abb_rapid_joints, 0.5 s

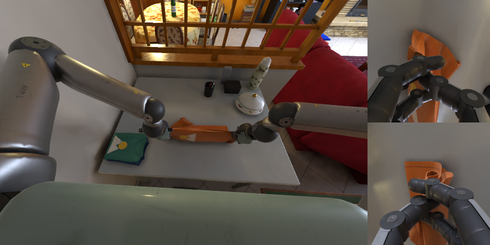R joints 93 62 -115 135 -63 -38 -24, 448 -263 148, 43 -1 -90, -90 0 -43, 0, tips 0 6 142, 23 -14 139, 0 18 152, -23 -9 142. L joints 99 26 -120 131 -71 -36 14, 448 120 149, 44 0 -90, 90 1 44, 0, tips 0 -3 139, 23 9 139, 0 -16 149, -23 6 141. Torso joints 808. Base. Head 3 56. Camera 126 3 722, 56 3 -83, 5 -100 0
T_ROB_R: MoveAbsJ [93.5,61.9,-114.9,135.1,-63.1,-38.1,-23.7], vmax, fine, tool0;
T_ROB_R: g_MoveTo 0.0;
T_ROB_R: Set_thumb [0.0,6.2,141.5];
T_ROB_R: Set_index [23.0,-13.7,139.0];
T_ROB_R: Set_middle [0.0,18.3,152.3];
T_ROB_R: Set_ring [-23.0,-9.1,142.1];
T_ROB_L: MoveAbsJ [98.8,25.7,-119.7,131.3,-71.0,-36.3,14.3], vmax, fine, tool0;
T_ROB_L: g_MoveTo 0.0;
T_ROB_L: Set_thumb [0.0,-3.4,138.8];
T_ROB_L: Set_index [23.0,8.8,139.4];
T_ROB_L: Set_middle [0.0,-15.8,148.9];
T_ROB_L: Set_ring [-23.0,6.2,140.8];
Set_torso [808.0];
Set_base [0.0,0.0,0.0];
Set_head [3.1,56.0];

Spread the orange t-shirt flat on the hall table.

T_ROB_R: MoveAbsJ [89.6,62.3,-116.5,136.0,-60.9,-41.8,-24.2], vmax, fine, tool0;
T_ROB_R: Set_thumb [0.0,24.6,126.8];
T_ROB_R: Set_index [23.0,-13.5,139.0];
T_ROB_R: Set_middle [0.0,-16.8,136.5];
T_ROB_R: Set_ring [-23.0,-14.4,138.8];
T_ROB_L: MoveAbsJ [95.2,24.2,-121.5,131.9,-71.0,-39.6,16.6], vmax, fine, tool0;
T_ROB_L: Set_thumb [0.0,-18.1,128.5];
T_ROB_L: Set_index [23.0,8.9,139.4];
T_ROB_L: Set_middle [0.0,10.5,137.6];
T_ROB_L: Set_ring [-23.0,8.1,139.3];
